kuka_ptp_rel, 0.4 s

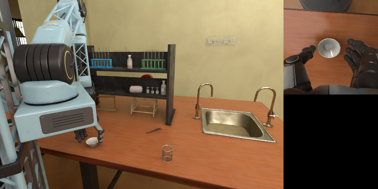R joints -71 54 -6 142 -17 -17 -52, 208 313 48, 0 0 -100, -71 70 0, 96, tips 0 -60 176, 30 58 178, 0 59 178, -30 59 178. Torso joints 632. Camera 82 -606 583, 44 85 -29, 89 -46 -2

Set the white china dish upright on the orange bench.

PTP_REL {A1 -0.20, A2 1.38, A3 -0.10, A4 -0.60, A5 0.21, A6 -0.80, A7 0.00}
GRIP(92.7)
SET_thumb({thumb_x 0.0, thumb_y -1.7, thumb_z 0.0})
SET_index({index_x 0.0, index_y 1.2, index_z 0.0})
SET_middle({middle_x 0.0, middle_y 1.1, middle_z 0.0})
